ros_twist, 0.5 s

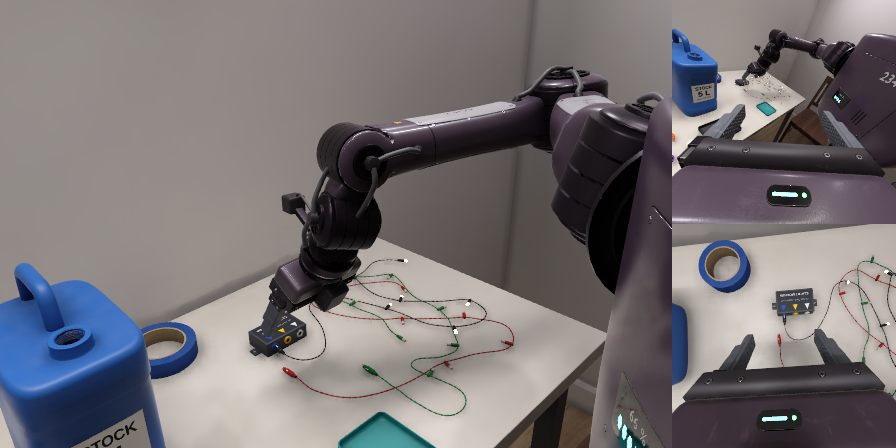R 381 -480 105, 37 -36 -86, -70 -71 0, 86. L 336 94 327, -23 -96 -18, -95 17 27, 110. Camera 283 202 561, 5 -91 -42, -100 -4 -3

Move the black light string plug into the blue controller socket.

right_twist: {linear: {x: -0.014, y: 0.016, z: 0.052}, angular: {x: 0.01, y: 0.00, z: -0.02}}
right_gripper: {position: 0.110}
left_twist: {linear: {x: 0.000, y: 0.000, z: 0.000}, angular: {x: 0.00, y: 0.00, z: 0.00}}
left_gripper: {position: 0.110}
